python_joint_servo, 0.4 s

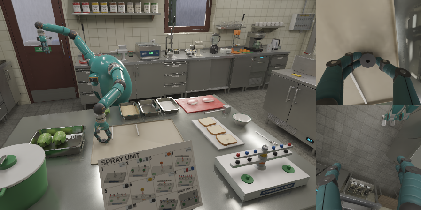R joints -3 147 14 63 -37 105 85, 386 -456 442, 0 0 -100, 0 100 0, 126, tips 0 -75 146, 12 74 147, -12 74 147. L joints 56 82 -54 43 -82 80 -74, 428 686 23, 1 -1 -100, 67 -74 1, 31, tips 0 24 146, 12 -23 147, -12 -24 147. Torso joints 470. Base. Camera 886 1742 812, -60 -67 -44, -74 67 0
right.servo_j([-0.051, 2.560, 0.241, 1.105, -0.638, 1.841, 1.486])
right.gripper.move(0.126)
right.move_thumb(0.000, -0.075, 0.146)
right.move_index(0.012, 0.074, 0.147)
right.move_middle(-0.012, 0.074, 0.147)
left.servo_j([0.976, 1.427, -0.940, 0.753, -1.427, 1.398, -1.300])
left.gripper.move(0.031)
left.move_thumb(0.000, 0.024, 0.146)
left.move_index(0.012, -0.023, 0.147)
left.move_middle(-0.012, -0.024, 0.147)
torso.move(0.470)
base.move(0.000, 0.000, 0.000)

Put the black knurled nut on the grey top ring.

left.servo_j([1.002, 1.458, -0.936, 0.778, -1.430, 1.436, -1.289])
left.gripper.move(0.013)
left.move_thumb(0.000, 0.009, 0.141)
left.move_index(0.012, -0.013, 0.143)
left.move_middle(-0.012, -0.013, 0.144)
